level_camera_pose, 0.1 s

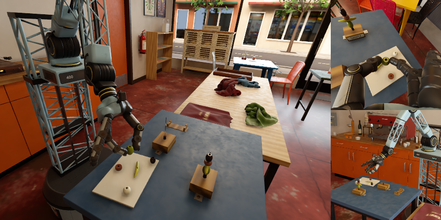R -96 361 433, 46 66 -60, -78 -3 -63, 19, tips 0 -22 176, 30 113 167, 0 20 178, -30 107 171. Camera 472, 3 46 89, 100 -6 0
R476590358546566440422497437019t500500500i500500500m500500500r500500500

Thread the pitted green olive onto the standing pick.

R483586368549566443426497433004t500504499i500501499m500493498
